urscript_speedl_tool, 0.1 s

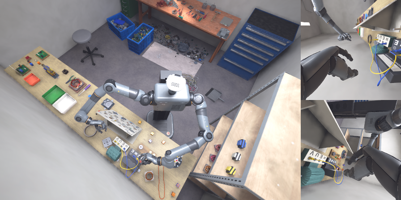R -378 1203 272, 33 61 -72, 91 0 42, 6, tips 24 32 124, 25 68 125, 6 40 64, -13 38 60. L -34 1208 30, -73 52 -44, 63 26 -73, 14, tips 24 -32 124, 27 -84 124, 6 -40 65, -13 -37 59. Base. Camera 1517, 2 90 43, 100 -2 0

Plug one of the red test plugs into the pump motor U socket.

speedl(in_tool([-0.006, -0.001, -0.005, 0.00, 0.00, 0.00]), a=5) # right
rq_move(239) # right
set_thumb([0.000, 0.000, 0.000]) # right
set_index([0.000, 0.000, 0.000]) # right
set_middle([0.000, 0.000, 0.000]) # right
set_ring([0.000, 0.000, 0.000]) # right
speedl(in_tool([-0.006, -0.002, -0.006, 0.00, 0.00, 0.00]), a=5) # left
rq_move(218) # left
set_thumb([0.000, 0.000, 0.000]) # left
set_index([0.000, 0.000, 0.000]) # left
set_middle([0.000, 0.000, 0.000]) # left
set_ring([0.000, 0.000, 0.000]) # left
set_base([0.000, 0.000, 0.00])
